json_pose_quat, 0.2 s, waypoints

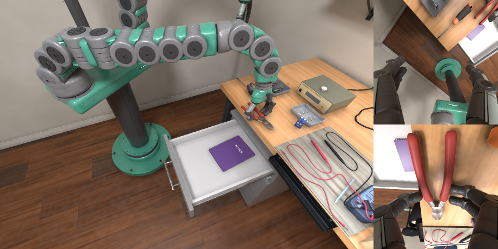R 799 157 274, 18 -9 -98, 47 88 0, 47, tips 0 -32 131, 12 32 132, -12 31 131. L 568 374 538, 0 0 -100, 15 -99 0, 120, tips 0 70 146, 12 -68 147, -12 -68 147. Camera 846 -421 841, -39 50 -77, 82 57 -4
{"right": {"position": [0.799, 0.157, 0.274], "rotation": [0.100, 0.239, 0.966, -0.023], "gripper": 0.047, "thumb": [0.000, -0.032, 0.131], "index": [0.012, 0.032, 0.132], "middle": [-0.012, 0.031, 0.131]}, "left": {"position": [0.568, 0.374, 0.538], "rotation": [0.000, 0.997, 0.077, 0.000], "gripper": 0.120, "thumb": [0.000, 0.070, 0.146], "index": [0.012, -0.068, 0.147], "middle": [-0.012, -0.068, 0.147]}}

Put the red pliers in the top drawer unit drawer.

{"right": {"position": [0.799, 0.157, 0.272], "rotation": [0.100, 0.236, 0.966, -0.024], "gripper": 0.045, "thumb": [0.000, -0.033, 0.131], "index": [0.012, 0.034, 0.132], "middle": [-0.012, 0.027, 0.131]}, "left": {"gripper": 0.102, "thumb": [0.000, 0.060, 0.146], "index": [0.012, -0.057, 0.147], "middle": [-0.012, -0.057, 0.147]}}
